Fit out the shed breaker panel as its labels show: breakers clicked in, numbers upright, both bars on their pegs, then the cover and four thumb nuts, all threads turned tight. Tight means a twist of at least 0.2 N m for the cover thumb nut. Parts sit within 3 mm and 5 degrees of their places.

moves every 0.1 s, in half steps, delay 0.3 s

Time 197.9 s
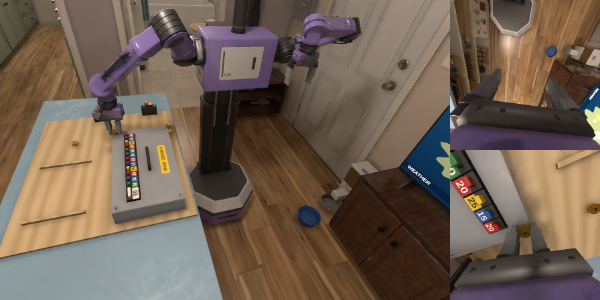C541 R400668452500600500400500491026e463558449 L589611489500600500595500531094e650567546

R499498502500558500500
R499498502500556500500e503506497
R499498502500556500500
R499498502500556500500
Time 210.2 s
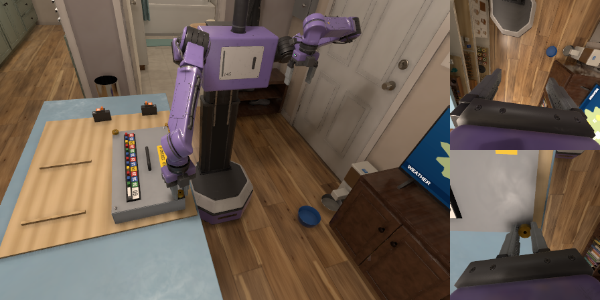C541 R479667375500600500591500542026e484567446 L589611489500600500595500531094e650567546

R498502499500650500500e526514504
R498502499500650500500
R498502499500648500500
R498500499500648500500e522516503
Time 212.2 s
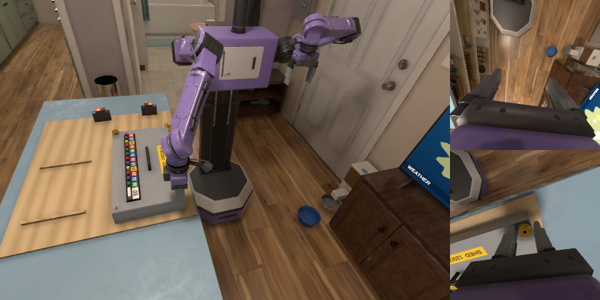C541 R479667375500600500529500404037e493571447 L589611489500600500595500531094e650567546

R499498502500352500500e478488497
R499500502500352500500
R500500500500352500500
R500500500500352500500
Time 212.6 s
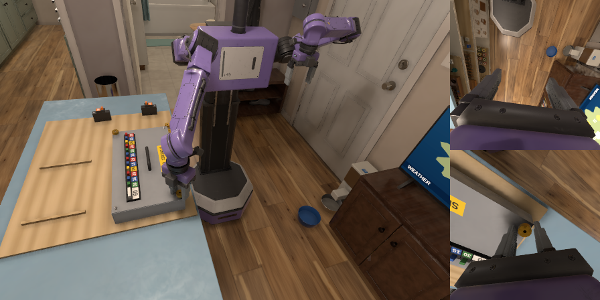C541 R479667375500600500593500462037e489569447 L589611489500600500595500531094e650567546

R500500500500352500500
R500500500500352500500e470490497
R500498500498354499500
R500498500498354499500
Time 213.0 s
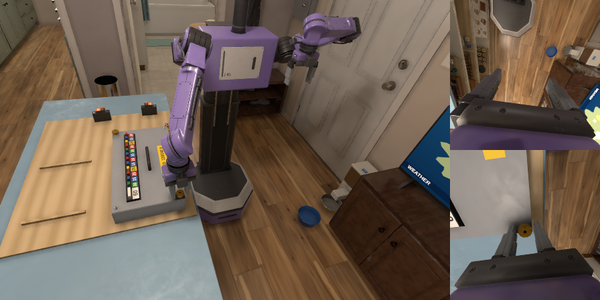C541 R479667375500600500587500549037e484567446 L589611489500600500595500531094e650567546

R500500500500354500500
R500500500500352500500
R500500500500352500500e461500496
R500500500500352500500
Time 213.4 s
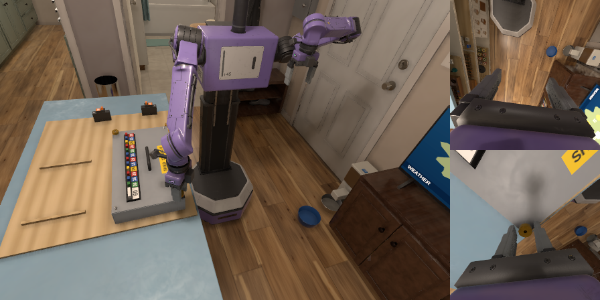C541 R479667375500600500516500599037e478565445 L589611489500600500595500531094e650567546

R499500502500360500500
R500498500500402500500
hold
R500500500
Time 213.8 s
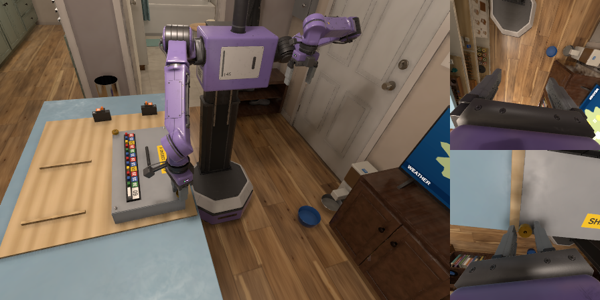C541 R479667375500600500433500574037e470565445 L589611489500600500595500531094e650567546

hold
hold
R500500500500550500463
R500500500500600500500
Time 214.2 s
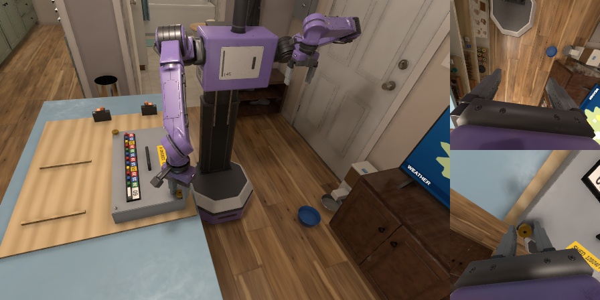C541 R479667375500600500408500539037e466566444 L589611489500600500595500531094e650567546

R500500500500638500500
R500500500500646500500e549500505
R500500500500648500500
R500500500500648500500
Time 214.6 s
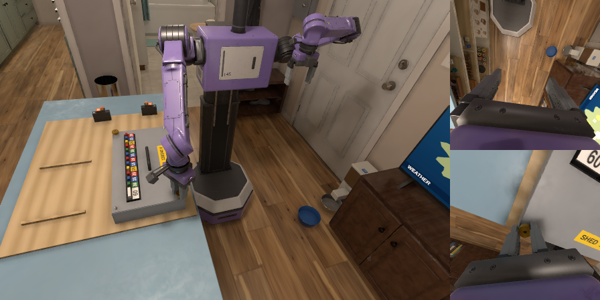C541 R479667375500600500427500569025e468565444 L589611489500600500595500531094e650567546

R500500500500648500500
R500500500500648500500
R500500500500648500500
R500500500500648500500e541510504
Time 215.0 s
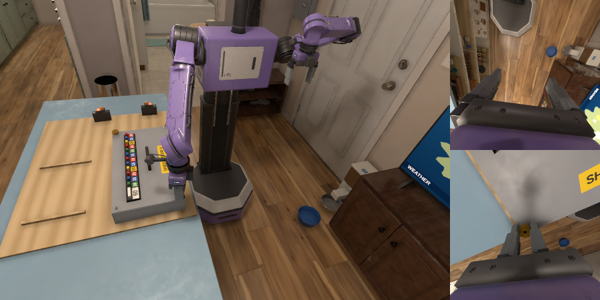C541 R479667375500600500508500600024e476565445 L589611489500600500595500531094e650567546

R500500500500648500500
R501500498502648501500
R501500498502648501500
R501500498500648500500
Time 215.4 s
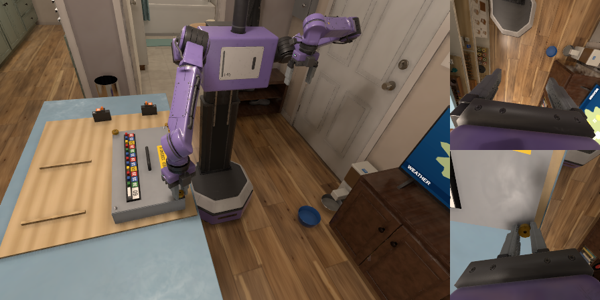C541 R479667376500600500583500556024e483566446 L589611489500600500595500531094e650567546

R501500498500648500500e528514505
R499500497500648500500
R498500499500648500500
R498500499500648500500
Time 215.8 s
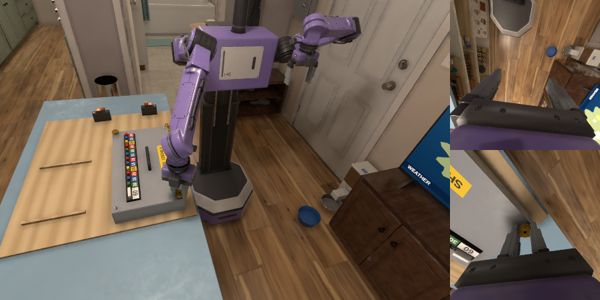C541 R479667376500600500595500470024e488569447 L589611489500600500595500531094e650567546

R498500499500648500500e522514503
R498500499500648500500
R498500499500648500500
R498500499500644500500
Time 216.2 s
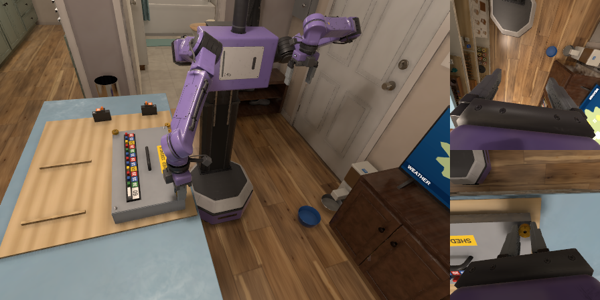C541 R479667375500600500536500407024e492571447 L589611489500600500595500531094e650567546

R498500499500630500500e515514500
R500500500502602501500
R500500500500530500500
R500500500500454500513
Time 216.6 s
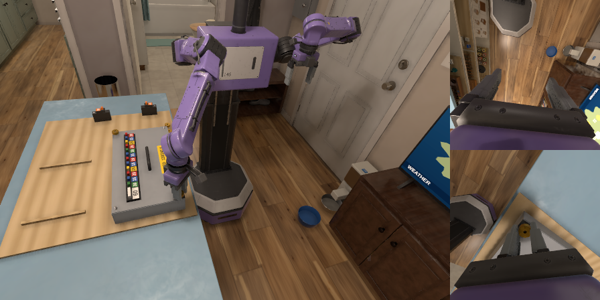C541 R479667375500600500450500413024e495573448 L589611489500600500595500531094e650567546

R500500500500392500500
R498500499500366500500e487492496
R500502500500356500500
R500500500500352500500
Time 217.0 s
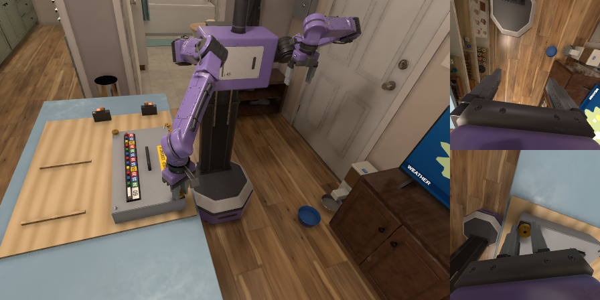C541 R479667375500600500440500420038e497574448 L589611489500600500595500531094e650567546

R500500500500352500500
R499498502500352500500e482488496
R499500502500352500500
R499500502500352500500
